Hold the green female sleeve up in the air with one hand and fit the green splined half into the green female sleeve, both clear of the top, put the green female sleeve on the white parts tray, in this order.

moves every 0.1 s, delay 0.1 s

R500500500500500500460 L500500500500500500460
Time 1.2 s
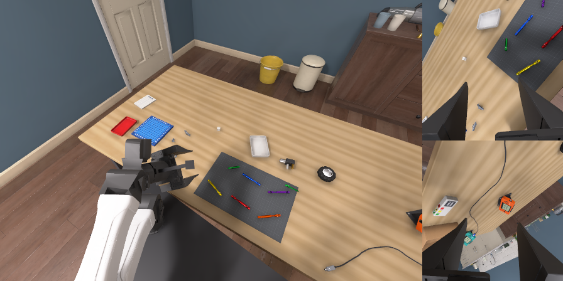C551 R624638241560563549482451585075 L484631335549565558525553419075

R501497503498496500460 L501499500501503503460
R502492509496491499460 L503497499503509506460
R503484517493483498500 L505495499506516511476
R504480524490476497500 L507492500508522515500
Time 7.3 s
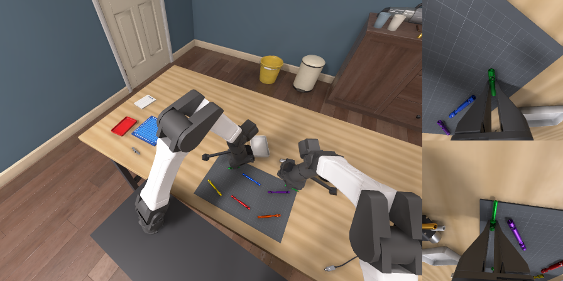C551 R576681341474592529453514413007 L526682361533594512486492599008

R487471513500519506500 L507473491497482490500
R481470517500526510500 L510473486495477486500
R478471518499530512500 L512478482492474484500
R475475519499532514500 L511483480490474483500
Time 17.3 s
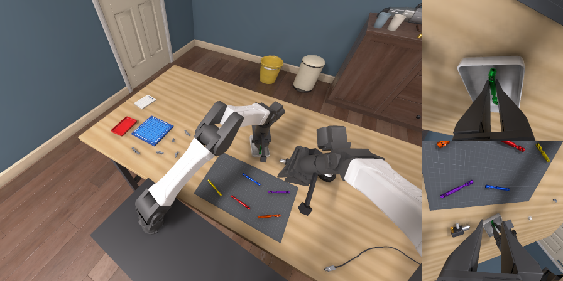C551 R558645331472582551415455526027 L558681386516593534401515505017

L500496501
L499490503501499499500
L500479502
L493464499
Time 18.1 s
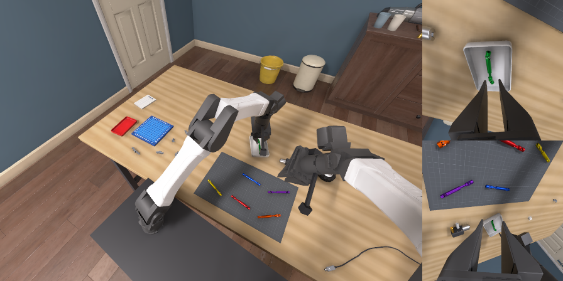C551 R558645331473582551415455526027 L553666385515593534401515504018

L469479487497500503500
L480489490
hold
hold
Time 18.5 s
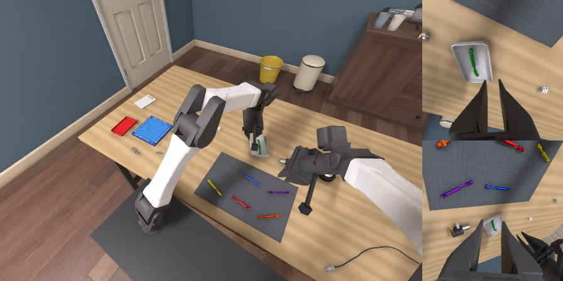C551 R558645331472582551415455526027 L542656381512594532401511504018

L499497500500500500500
hold
L499496501
hold
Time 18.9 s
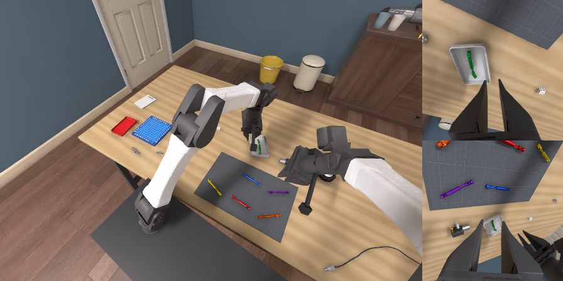C551 R558645331473582551415455526027 L541657380511594531401510504018

hold
hold
hold
hold
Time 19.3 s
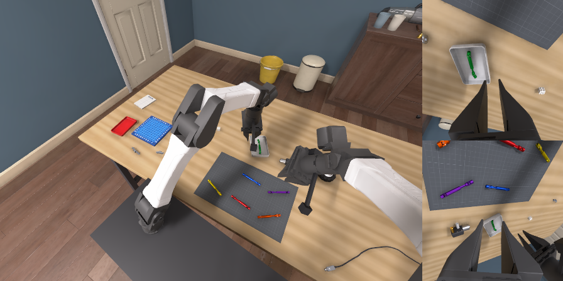C551 R558645331473582551415455526027 L541657380511594531401510504018

hold
hold
hold
hold
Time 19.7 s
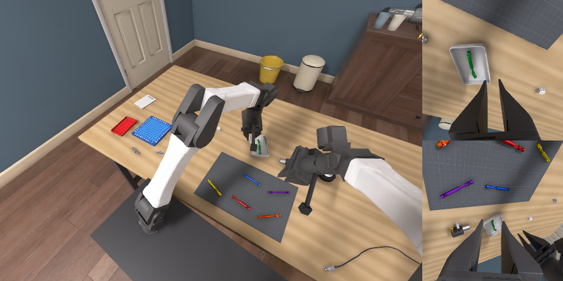C551 R558645331473582551415455526027 L541657380511594531401510504018

done
